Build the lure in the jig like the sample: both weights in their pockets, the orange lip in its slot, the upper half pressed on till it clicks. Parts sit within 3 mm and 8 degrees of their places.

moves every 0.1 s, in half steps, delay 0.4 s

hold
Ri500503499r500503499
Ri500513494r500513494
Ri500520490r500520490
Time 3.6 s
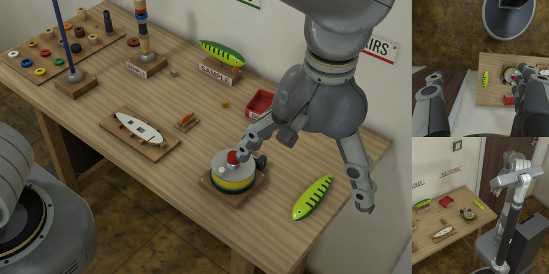C545 R535629361500600500422500562152t500408676i530590678m500590678r470590678e447518345

Ri500527483r500527483
Ri500521485r500521485
Ri500513489r500513489
Ri500507494r500507494
hold
Rt500501500m500499500
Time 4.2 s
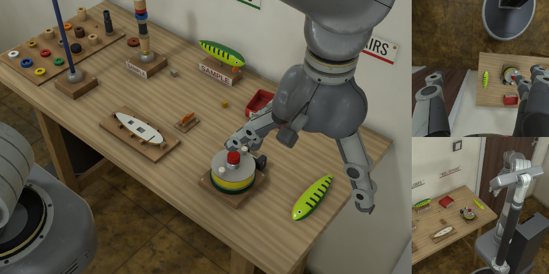C545 R535629361500600500422500562152t500407676i530618663m500590678r470618663e447518345

R497502507t500509500m500491500
R492506519500498500500t500512500m500488500
R485512537500494500500t500511499m500489499
R477518556500492500500t500509499m500490499
R472522570500490500500t500507500m500489500
R471522574501488498500t500507500m500488500
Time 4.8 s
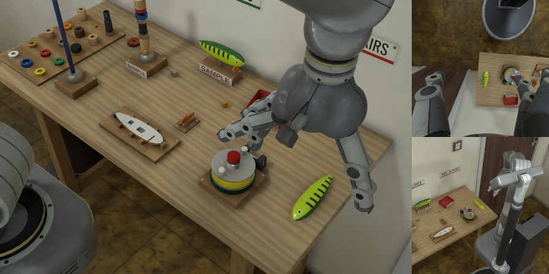C545 R535630362500600500422500562148t500413677i530625657m500584679r470625657e447518346

R471522574501486498500t500507500m500488500
R471524574503484500500t500507500m500488500
R472524573503484500500t500508500m500488500
R472522573503484500500t500508499m500488500
R471522574503484500500t500509500m500488497
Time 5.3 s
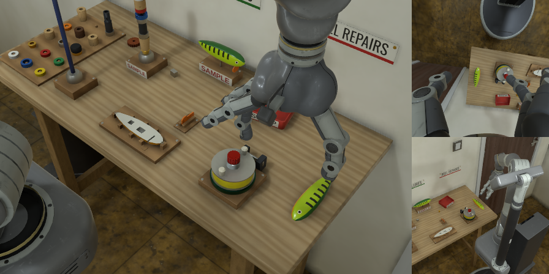C545 R528635380501600500416500555116t500426676i530625657m500565678r470625657e447518349

R471524574502482501500t500509500m500488491
R471522574501480498500t500510500m500487485
R471522574501482498500t500510500m500488486
R471522574503480500500t500510500m500490491
R472524573503480500500t500510495m500497496
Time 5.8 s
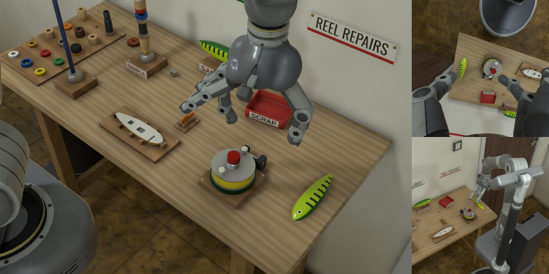C545 R520642400501600501409500541086t500437676i530625657m500546676r470625657e451519353

R472524573503480500500t500512489m500497499
R471522574503478500500t500512485
R471522574503478500500t500513486
R472524573503480500500t500510492
R472524573503480500500t500506501i500497503m500488495r500497503
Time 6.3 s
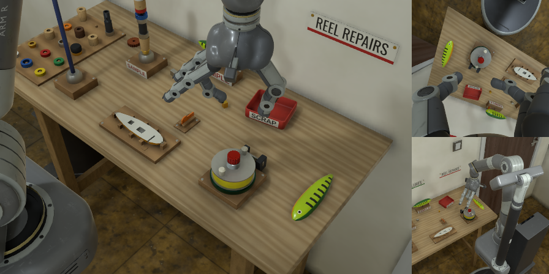C545 R512648421501600502403500523056t500452674i530625657m500531660r470625657e458522360

R472522575503478500500t500494504i500500501m500499500r500500501
R471522574503478500500t500498499m500502501
R471524574503478500500t500500497
R472522573503478500500
R472522573503480500500t500502499i500501499r500501499
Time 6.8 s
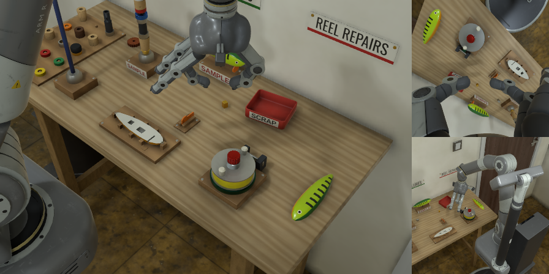C545 R504655442500600504400500502033t500468660i530624658m500524658r470624658e466528370

R472522573503480500500t500502499
R471524574503480500500t500502500
R471524574503480500500i500502498r500502498
R471522574502480501500
R472522573502480501500
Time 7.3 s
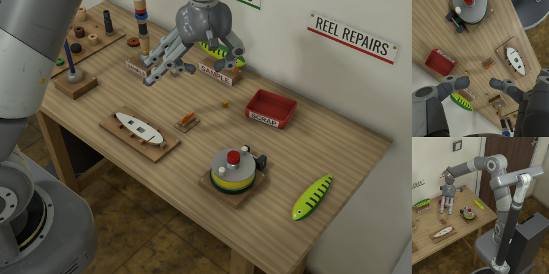C545 R496661463499600505402500481038t500467658i530623658m500528660r470623658e472537383

R472524573503482500500
R471524574503482500500
R472524573503482500500
R473528571503484500500
R472532570503486500500
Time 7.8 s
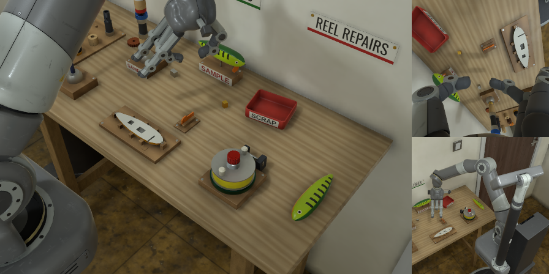C545 R488668483497600505407499463037t500469658i530623659m500528660r470623659e475548398

R473540568503486500500
R475546562503486500500
R481556552502488501500
R487564538502490501500
R491558524503492500500
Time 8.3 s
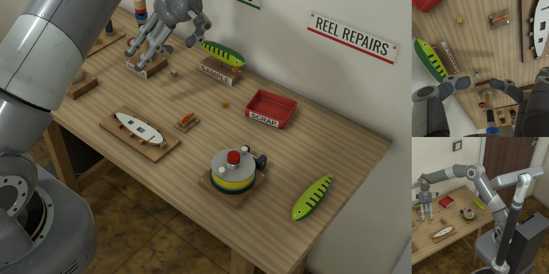C545 R480676504496600506414500448037t500469658i530623659m500528660r470623659e474564414

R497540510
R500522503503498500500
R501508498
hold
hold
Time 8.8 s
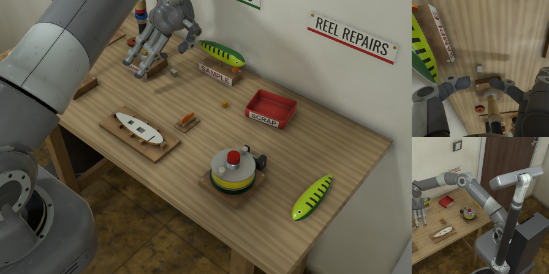C545 R475692515495600506420499440037t500469658i530623659m500528660r470623659e472578423

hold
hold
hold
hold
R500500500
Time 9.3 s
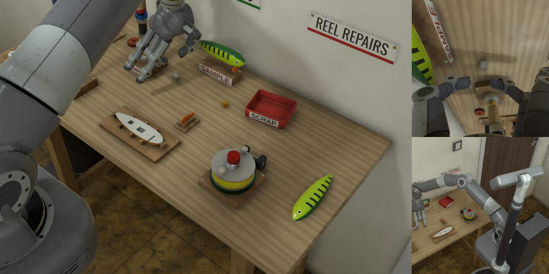C545 R475693515495600507420500440037t500469658i530623659m500528660r470623659e473579423

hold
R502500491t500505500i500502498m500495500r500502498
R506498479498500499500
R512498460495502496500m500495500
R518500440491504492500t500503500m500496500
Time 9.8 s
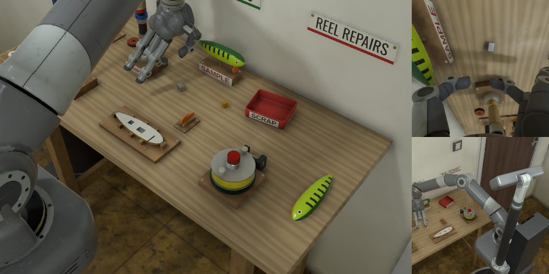C545 R475693515495600507420500440037t500469658i530623659m500528660r470623659e473579423

R516504439491504492500t500503500m500498500
R513510456493504497500t500500499m500499500
R508512478t500504497i500501499m500490496r500501499
Rt500502500i500503497m500499500r500503497
Rt500505498i500501499m500492497r500501499
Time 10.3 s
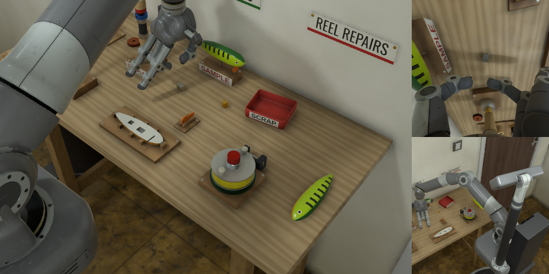C545 R478693505499600502419500441026t500474658i530622659m500522660r470622659e474571419

Rt500500501i500504496m500505502r500504496
R500500500i500505496r500505496
R501506498
R500516497i500503497m500502501r500503497
R500530497
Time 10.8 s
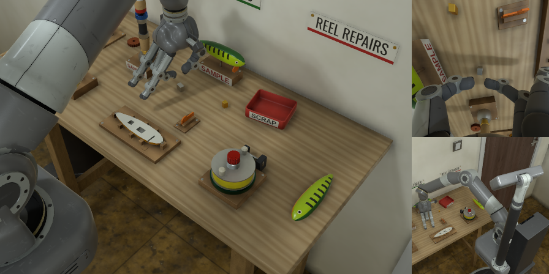C545 R480695500500600500418500442015t500477657i530621660m500516658r470621660e474571418

R500540497500502500500
R500538497
R501526498
R500514500
hold
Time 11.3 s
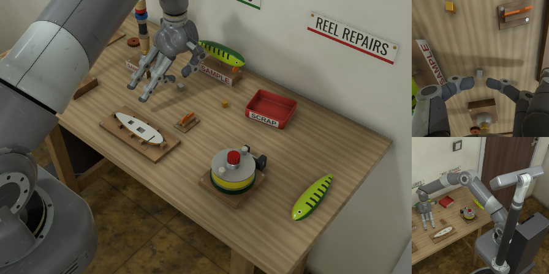C545 R480700500500600500418500442022t500476658i530625657m500521660r470625657e475574420

R500500500
hold
hold
Rt500506500m500495500
hold
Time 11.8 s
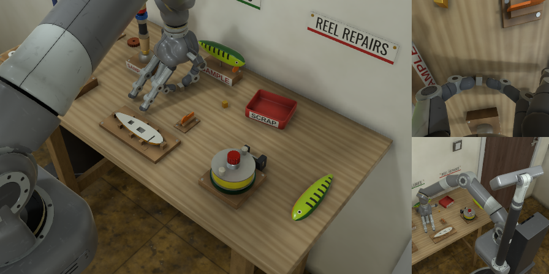C545 R480705499500600500418500443022t500476658i530625657m500522660r470625657e475577421

Rm500495500
Rt500503500m500495500
Rt500503500m500495500
Rt500499500m500499500
Rt500501499i500498502m500496498r500498502
Rt500503497i500493506m500492495r500493506
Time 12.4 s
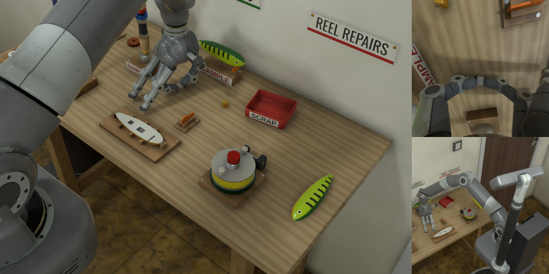C545 R480705499500600500418500443011t500482658i530625657m500516660r470625657e475577421

Rt500506496i500493506m500489493r500493506
Ri500492506m500491495r500492506
R500494500t500507497i500492506m500490495r500492506
R500482500i500492506r500492506
R498464490500498500500i500492505r500492505
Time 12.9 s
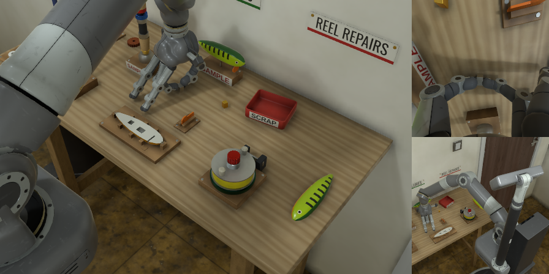C545 R480705499500600500418500443008t500482657i530620661m500513659r470620661e475577421

R489446476500496500500t500507497i500492505m500490496r500492505
R478442454500492500500i500492505r500492505
R467452427498486499500i500492505m500489495r500492505
R459470410498484499500t500508496i500492504r500492504
R457486403500484500500
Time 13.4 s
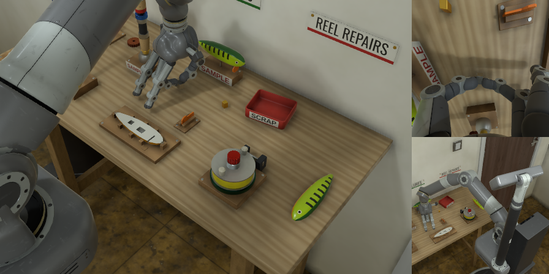C545 R479698497500600500419500442006t500483657i530607670m500512659r470607670e475570417

R456496402499482502500
R456500402499482502500i500497501r500497501
R458504409497486500500
R463508419497488500500
R473514442499492502500
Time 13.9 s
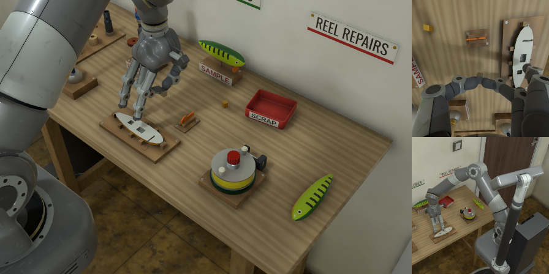C545 R468690473501600501429501430006t500483658i530597675m500512660r470597675e472551404

R485518467499496502500
R494514488
hold
R500500500
hold
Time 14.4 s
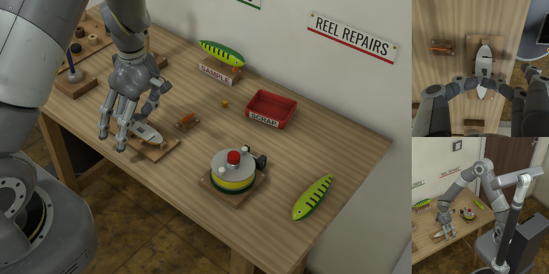C545 R459693454500600501436501423006t500484658i530595676m500512660r470595676e469543398

hold
R497508497503500497500
R493514497504500495500
R493514497504500495500
R497512497
R500510500
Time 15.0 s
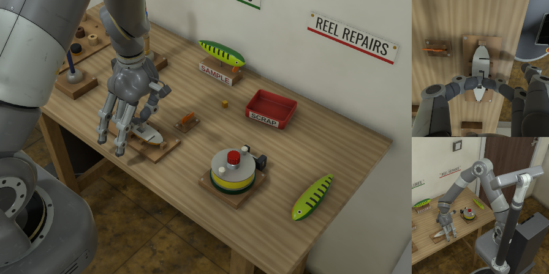C545 R459695454501600501436501423006t500484658i530595676m500512660r470595676e468544399

R500510500
R500510500
R500508500
hold
hold
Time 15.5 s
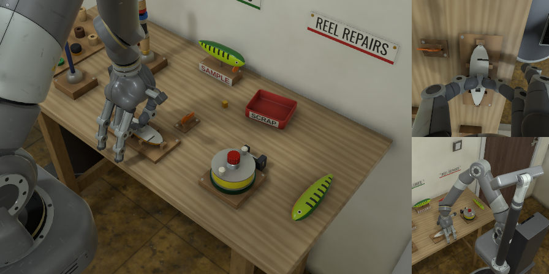C545 R458698453503600502436504423006t500484658i530595676m500512660r470595676e466545401

hold
Rt500504498m500495498
Rt500500499m500499500
Rt500498500m500502500
Rt500497500m500503500
Rt500496500m500505500
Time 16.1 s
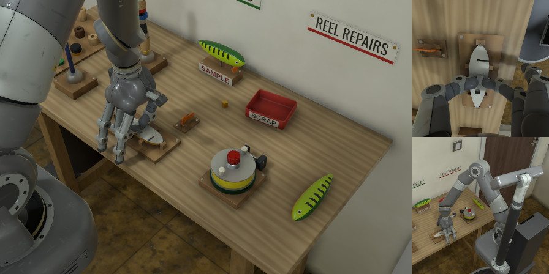C545 R458699453503600503436504423006t500483658i530595676m500512660r470595676e466545402

Rt500493500i500512494m500508500r500512494
Rt500495500i500520489r500520489
Ri500520488r500520488
Ri500516489r500516489
Ri500511491r500511491
